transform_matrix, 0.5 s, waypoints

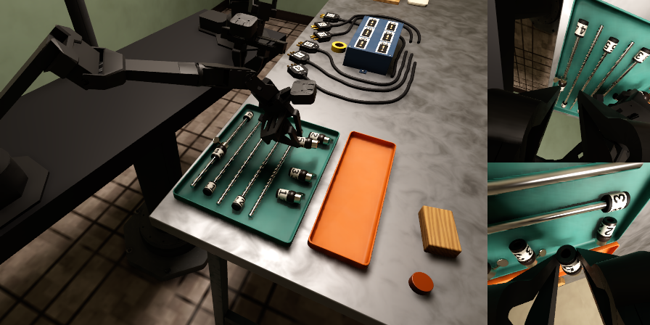R 535 24 65, 56 31 -77, -31 94 15, 22. L 367 39 162, 3 -38 -93, 98 20 -5, 22. Camera 754 -538 587, -39 58 -72, 82 57 2
right matrix: -0.767 -0.312 0.561 0.535 -0.158 0.939 0.306 0.024 -0.622 0.146 -0.769 0.065; gripper: 0.022
left matrix: -0.208 0.978 0.031 0.367 0.904 0.204 -0.375 0.039 -0.373 -0.050 -0.926 0.162; gripper: 0.022

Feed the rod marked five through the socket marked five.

right matrix: -0.805 -0.473 0.360 0.475 -0.348 0.866 0.359 -0.037 -0.481 0.163 -0.861 0.096; gripper: 0.012
left matrix: -0.206 0.978 0.036 0.368 0.905 0.205 -0.372 0.039 -0.371 -0.044 -0.928 0.163
